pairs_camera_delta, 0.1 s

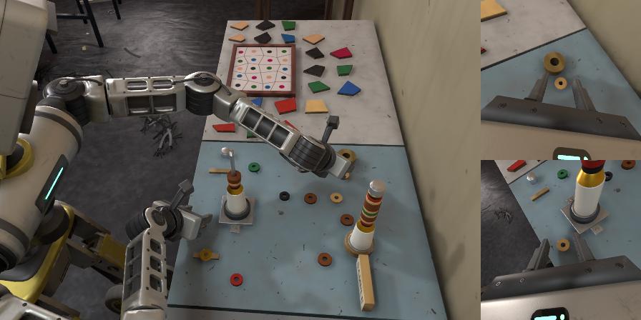R -101 129 972, 37 0 93, 88 31 -35, 46. L 257 6 1045, 54 10 83, 69 51 -51, 47. Base. Camera 848, -5 -67 -74

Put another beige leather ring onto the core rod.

R: position x=+0 y=+0 z=+0 | L: position x=+9 y=+6 z=+7 rotation rx=+0.1 ry=-0.5 rz=-0.9 | base forward=+0 left=+0 turn_left=+0.0
